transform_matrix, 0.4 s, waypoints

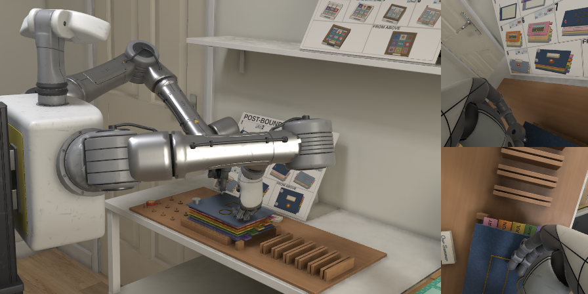R 604 60 120, 19 88 -44, -10 -43 -90, 39, tips 14 23 134, 25 78 136, 6 78 135, -11 79 131. L 633 211 103, 0 0 -100, -41 -91 0, 11, tips 17 -31 122, 19 -69 123, 7 -49 68, -11 -47 60. Base. Camera -328 -1236 697, 53 81 -26, 84 -54 3
right matrix: 0.976 -0.095 0.194 0.604 -0.216 -0.429 0.877 0.060 0.000 -0.898 -0.439 0.120; gripper: 0.039; thumb: 0.014 0.023 0.134; index: 0.025 0.078 0.136; middle: 0.006 0.078 0.135; ring: -0.011 0.079 0.131
left matrix: 0.913 -0.407 -0.002 0.633 -0.407 -0.913 0.005 0.211 -0.004 -0.003 -1.000 0.103; gripper: 0.011; thumb: 0.017 -0.031 0.122; index: 0.019 -0.069 0.123; middle: 0.007 -0.049 0.068; ring: -0.011 -0.047 0.060
base: 0.000 0.000 0.000

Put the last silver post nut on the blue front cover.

right matrix: 0.975 -0.088 0.203 0.604 -0.221 -0.418 0.881 0.060 0.007 -0.904 -0.427 0.114; gripper: 0.050; middle: 0.007 0.102 0.137; ring: -0.011 0.078 0.132
left matrix: 0.914 -0.405 -0.001 0.635 -0.405 -0.914 0.004 0.210 -0.003 -0.003 -1.000 0.097; gripper: 0.000; thumb: 0.016 -0.036 0.120; index: 0.019 -0.064 0.121; middle: 0.007 -0.048 0.068; ring: -0.011 -0.046 0.060
